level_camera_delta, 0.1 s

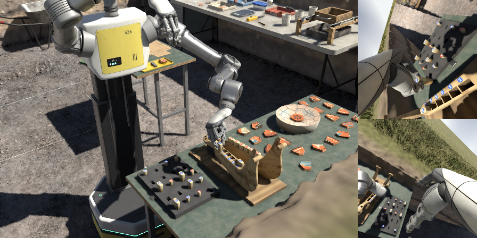R -57 451 1336, 0 100 0, 48 0 -88, 104, tips 9 -10 133, 25 112 135, 7 113 135, -11 113 131. L 128 898 1270, 19 91 -37, 87 1 49, 3, tips 16 -37 134, 18 -63 135, 7 -49 68, -12 -47 60. Base. Camera 1055, -2 52 85, 100 5 0

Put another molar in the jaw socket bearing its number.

R500500500 L545497486499502500497t502485495i502515494m500500500r500500500 B500500500
